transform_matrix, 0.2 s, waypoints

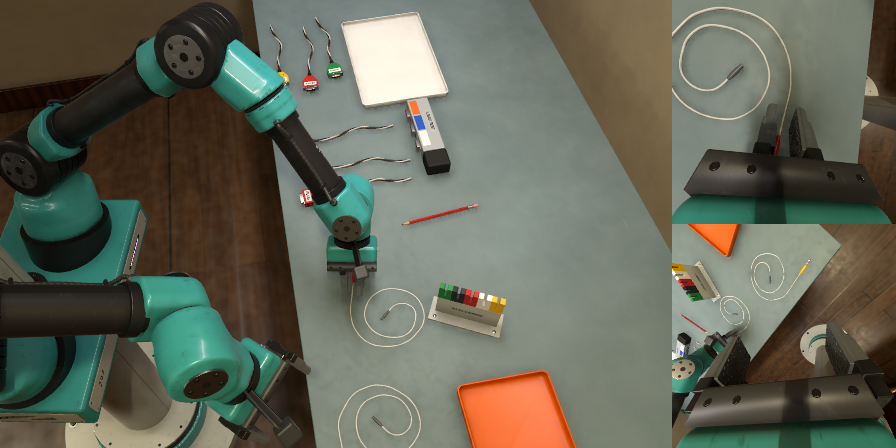R 541 -293 284, 35 7 -93, -51 -82 -25, 94. L 634 17 30, 0 -47 -88, -100 0 0, 18. Camera 671 -563 1102, -6 56 -83, 100 3 -5
right matrix: 0.787 -0.507 0.352 0.541 -0.562 -0.825 0.068 -0.293 0.256 -0.251 -0.933 0.284; gripper: 0.094
left matrix: -0.003 -1.000 -0.002 0.634 -0.882 0.004 -0.470 0.017 0.470 0.000 -0.882 0.030; gripper: 0.018

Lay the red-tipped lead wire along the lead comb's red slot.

right matrix: 0.787 -0.507 0.352 0.541 -0.561 -0.825 0.068 -0.293 0.256 -0.251 -0.933 0.284
left matrix: -0.003 -1.000 0.000 0.635 -0.882 0.002 -0.470 0.016 0.470 -0.001 -0.882 0.021
